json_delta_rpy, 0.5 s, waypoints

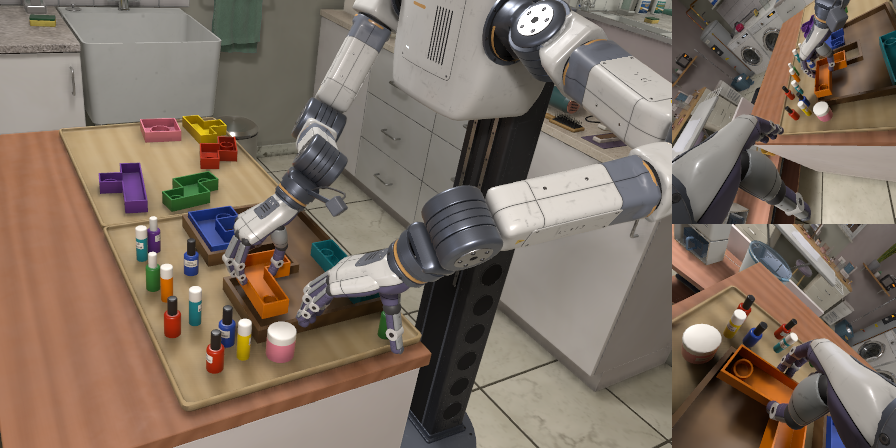R 487 110 82, 1 -3 -100, 100 3 1, 41, tips 16 18 124, 24 74 126, 6 74 125, -10 42 56, -22 41 52. L 479 419 199, 0 0 -100, -57 82 0, 96, tips 15 12 123, 21 -106 124, 4 -106 125, -13 -107 122, -28 -104 102. Base. Camera 854 953 715, -45 -74 -49, -88 46 12

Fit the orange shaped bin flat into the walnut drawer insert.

{"right": {"position": {"x": 0.8, "y": 0.6, "z": -6.8}, "rotation": {"roll": -0.4, "pitch": 0.1, "yaw": 0.0}, "grip": 0.27, "thumb": {"thumb_x": 1.7, "thumb_y": 28.8, "thumb_z": -7.2}, "index": {"index_x": -1.4, "index_y": -15.4, "index_z": -3.2}, "middle": {"middle_x": -0.6, "middle_y": -14.4, "middle_z": -4.3}, "ring": {"ring_x": -0.2, "ring_y": 0.2, "ring_z": -0.2}, "little": {"little_x": 0.6, "little_y": -0.5, "little_z": 0.3}}, "left": {"position": {"x": 0.0, "y": 0.5, "z": -0.4}}}
